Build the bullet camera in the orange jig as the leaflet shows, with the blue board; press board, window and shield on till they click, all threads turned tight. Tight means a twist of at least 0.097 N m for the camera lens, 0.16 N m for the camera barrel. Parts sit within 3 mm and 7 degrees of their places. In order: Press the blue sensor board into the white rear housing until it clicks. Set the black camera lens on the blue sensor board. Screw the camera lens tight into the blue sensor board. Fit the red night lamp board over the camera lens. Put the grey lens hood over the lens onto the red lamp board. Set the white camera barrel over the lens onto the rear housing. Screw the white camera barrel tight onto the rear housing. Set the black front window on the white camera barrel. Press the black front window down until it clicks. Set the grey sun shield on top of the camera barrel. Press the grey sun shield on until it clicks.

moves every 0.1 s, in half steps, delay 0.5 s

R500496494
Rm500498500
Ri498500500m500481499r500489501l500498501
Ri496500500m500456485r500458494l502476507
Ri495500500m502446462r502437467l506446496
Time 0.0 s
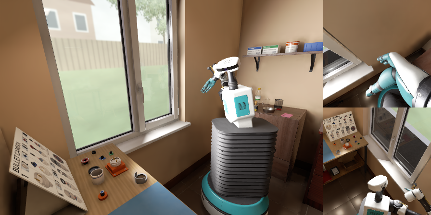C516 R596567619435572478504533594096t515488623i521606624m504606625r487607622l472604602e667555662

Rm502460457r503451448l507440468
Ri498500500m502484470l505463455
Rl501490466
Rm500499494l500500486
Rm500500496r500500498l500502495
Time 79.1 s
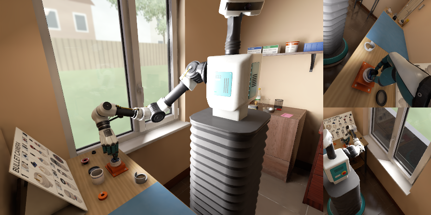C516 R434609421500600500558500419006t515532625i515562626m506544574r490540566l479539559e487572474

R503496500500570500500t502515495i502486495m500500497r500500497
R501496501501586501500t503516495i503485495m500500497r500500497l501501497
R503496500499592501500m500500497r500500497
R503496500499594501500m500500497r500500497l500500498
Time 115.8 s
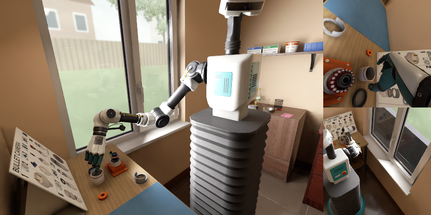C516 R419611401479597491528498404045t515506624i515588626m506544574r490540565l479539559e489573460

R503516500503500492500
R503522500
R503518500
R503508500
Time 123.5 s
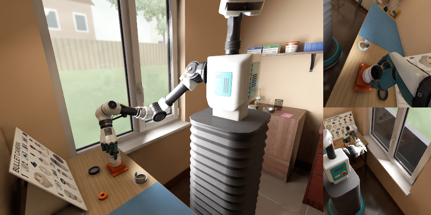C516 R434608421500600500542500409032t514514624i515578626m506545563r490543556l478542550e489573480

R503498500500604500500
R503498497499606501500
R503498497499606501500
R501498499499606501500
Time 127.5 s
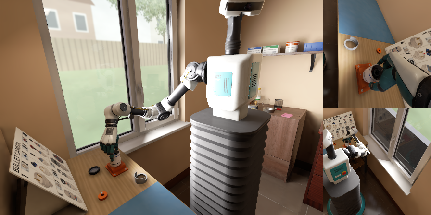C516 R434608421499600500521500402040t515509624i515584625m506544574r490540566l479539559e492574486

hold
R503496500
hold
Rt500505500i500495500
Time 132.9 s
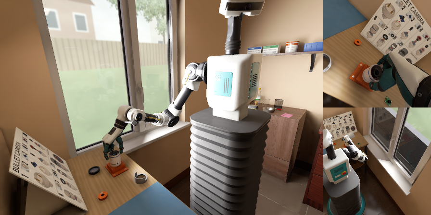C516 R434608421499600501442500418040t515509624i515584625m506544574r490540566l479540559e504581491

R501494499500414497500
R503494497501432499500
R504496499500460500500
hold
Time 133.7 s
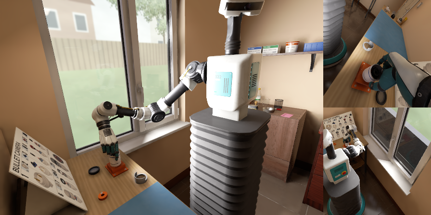C516 R434608421500600500563500422040t515509624i515584625m506544574r490540566l479539560e486571471

hold
R501494501500502500500i500495500
R503496500500504500500t500499500i500495500
R503496500500508500500t500502500i500496500
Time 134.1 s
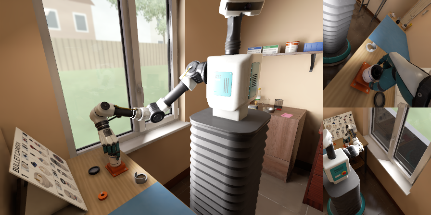C516 R434608421500600499565500424040t515509624i515584625m506544574r490540566l479539560e486571471

R503496500500514500500t501510499i501490499m500500498r500500498l500501498
R503496500500530500500t502519497i502484497m500500497r500500497l501500497
R503496500500550500500t502519498i502482497m500500497r500500497l501501497
R501496501500574500500t502520497i502480496m500500497r500500497l501501497
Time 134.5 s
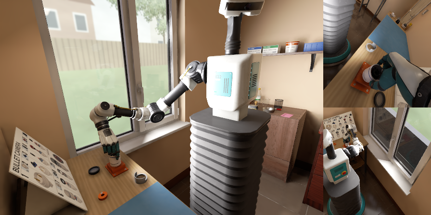C516 R434608421500600500564500423034t515512624i515579626m506544574r490540566l479539560e486571471

R501496501500592500500m500500497r500500497
R503496500499602501500m500500497r500500497l500500498
R503498500499602501500m500500497r500500497l500500498
R503498500499602501500
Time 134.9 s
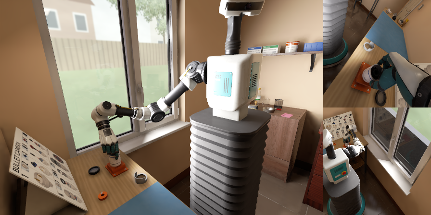C516 R434608421500600500551500414031t515514624i515578625m506544572r490540564l479539558e488572478

R503496497500604500500m500500497r500501497l500501498
R503496497501604501500
R501498499501604501500
R501498499501604501500t503520497m500501498r499501499l500501498
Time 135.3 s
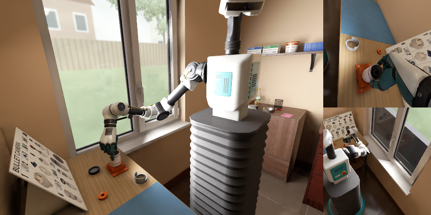C516 R433608421500600500479500402031t515515624i515578625m507544567r490540560l479540554e498577493

R501498499501604501500
R501498499501606501500
R501498499503606500500r500502499
R501498499503604500500
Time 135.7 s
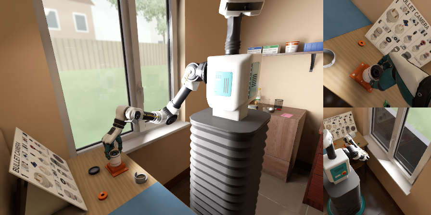C516 R433608422500600499418500442031t514515624i515577625m507544565r490541557l478541552e511588483

R501498499503600500500
R501496499501588501500
R501496499501570501500
R501496499503540500500
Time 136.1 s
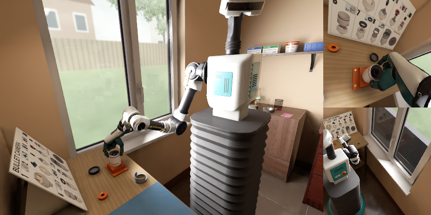C516 R434609422500600499401500514032t515514624i515577625m507545563r490542556l478542551e519592460

hold
hold
R503496500500500500500t503515498i501486498
R501496499500498500500t501505500i500495500
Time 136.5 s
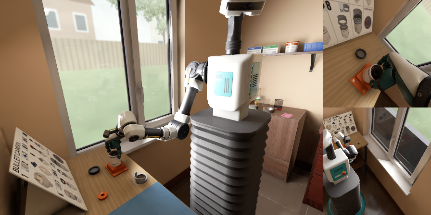C516 R434609422499600499424500565032t515514624i515577625m507545563r490543556l478542550e516588445

R501496499500494500500t500499500i500501500
R501496499500486500500t499497500i500503500
R503496500500464500500t500495500i501505500
R503498500503440500500i500505500m500499505r500498504l500498504
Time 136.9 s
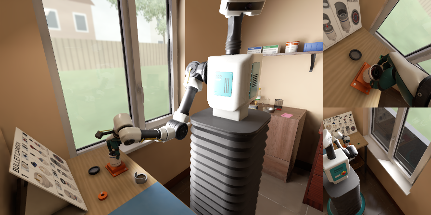C516 R434609422500600499432500573032t514514624i515577625m507545563r490543556l478542550e515587444

R503496500501420501500t501498500m500498507r500499504l500499503
R503496500500406500500t501500500m500498507r500498507l501498505
R503496500500400500500t501501500m500500506r500499504l500499502
R503496500500398500500r500501503l500500502
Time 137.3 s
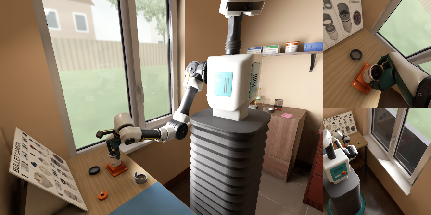C516 R433608421500600499427500568036t514511624i515580625m507545563r490543556l478542550e517588446

R503496497499398501500m500501503r500500502l500500502
R503496497499398501500r500499503
R503496497499398499500
R504496499499398499500l500500502
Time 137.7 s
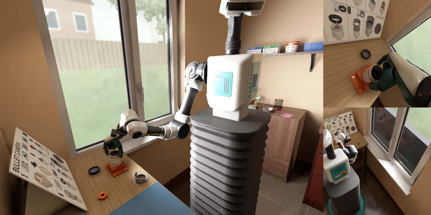C516 R433608422500600500401500515040t515509625i515584625m507543570r490541562l478540555e519592461

R504498499499398499500
R503498500499400499500l501500501
R500496500499400499500l501500501
R500496497499398499500
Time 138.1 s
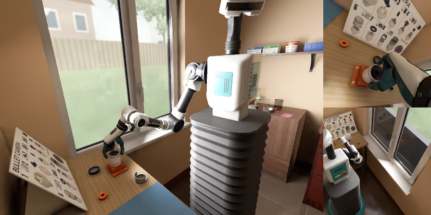C516 R433609421499600501417500444040t515509625i515584625m507544574r490540565l478540557e510587484

R501496499499398499500
R501494499500400497500
R503494497501414499500
R503494497500432500500
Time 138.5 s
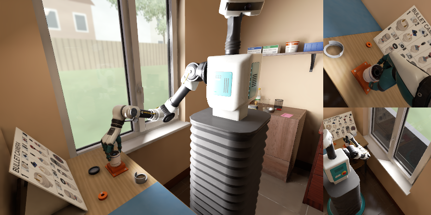C516 R434609422499600501475500403040t515509625i515584625m507544574r490540566l479540559e498577492

R506496500500462500500
R504496502501486499500
hold
hold
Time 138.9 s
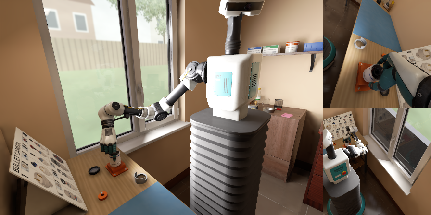C516 R433609421499600500545500411040t515509625i515584625m507544574r490540566l479540559e488572477

hold
Rt500504500i500495500
hold
R503496500500502500500t500504500i500495500
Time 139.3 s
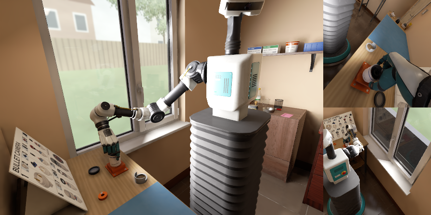C516 R434609421500600500565500424040t515509625i515584625m507544574r490540566l479540559e486571471

R503496500500504500500t500504500i500495500
R503496500500508500500i500499500
R503496500500514500500t500505499i500494499m500500499
R503496500499530501500t501512498i501487498m500500497r500500497l500500498
R503496500499548501500t501517497i502480496
